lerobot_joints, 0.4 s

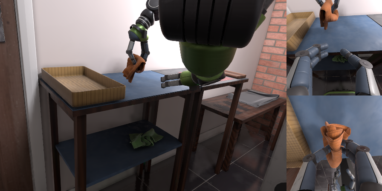R joints -25 18 90 36 -87 122, 527 67 891, 0 3 -100, -4 -100 -3, 10, tips 0 -9 145, 12 18 147, -12 19 146. L joints -61 -37 112 -61 -18 167, 341 45 838, 91 0 -41, -6 -99 -13, 30, tips 0 24 145, 12 -23 146, -12 -23 146. Torso joints 646. Base. Camera -157 602 1026, 72 -62 -32, -63 -77 9
{"right_j1.pos": -25.4, "right_j2.pos": 18.3, "right_j3.pos": 89.6, "right_j4.pos": 36.1, "right_j5.pos": -86.5, "right_j6.pos": 122.2, "right_grip.pos": 8, "right_thumb_x.pos": 0.0, "right_thumb_y.pos": -9.2, "right_thumb_z.pos": 144.7, "right_index_x.pos": 11.5, "right_index_y.pos": 17.6, "right_index_z.pos": 146.7, "right_middle_x.pos": -11.5, "right_middle_y.pos": 18.5, "right_middle_z.pos": 146.4, "left_j1.pos": -60.6, "left_j2.pos": -37.3, "left_j3.pos": 111.7, "left_j4.pos": -61.5, "left_j5.pos": -17.6, "left_j6.pos": 167.2, "left_grip.pos": 24, "left_thumb_x.pos": 0.0, "left_thumb_y.pos": 24.2, "left_thumb_z.pos": 145.5, "left_index_x.pos": 11.5, "left_index_y.pos": -23.3, "left_index_z.pos": 146.4, "left_middle_x.pos": -11.5, "left_middle_y.pos": -23.2, "left_middle_z.pos": 146.3, "t1.pos": 645.9, "forward.pos": 0.0, "left.pos": 0.0, "turn_left.pos": 0.0}

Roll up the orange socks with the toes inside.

{"right_j1.pos": -24.8, "right_j2.pos": 16.9, "right_j3.pos": 80.3, "right_j4.pos": 48.9, "right_j5.pos": -74.8, "right_j6.pos": 111.3, "right_grip.pos": 0, "right_thumb_x.pos": 0.0, "right_thumb_y.pos": 10.7, "right_thumb_z.pos": 133.8, "right_index_x.pos": 11.5, "right_index_y.pos": -1.0, "right_index_z.pos": 139.5, "right_middle_x.pos": -11.5, "right_middle_y.pos": 1.4, "right_middle_z.pos": 140.1, "left_j1.pos": -60.7, "left_j2.pos": -37.3, "left_j3.pos": 111.7, "left_j4.pos": -61.5, "left_j5.pos": -17.6, "left_j6.pos": 167.3, "left_grip.pos": 24, "left_thumb_x.pos": 0.0, "left_thumb_y.pos": 24.6, "left_thumb_z.pos": 145.0, "left_index_x.pos": 11.5, "left_index_y.pos": -23.6, "left_index_z.pos": 146.1, "left_middle_x.pos": -11.5, "left_middle_y.pos": -23.3, "left_middle_z.pos": 146.2, "t1.pos": 645.9, "forward.pos": 0.2, "left.pos": -0.1, "turn_left.pos": 0.0}
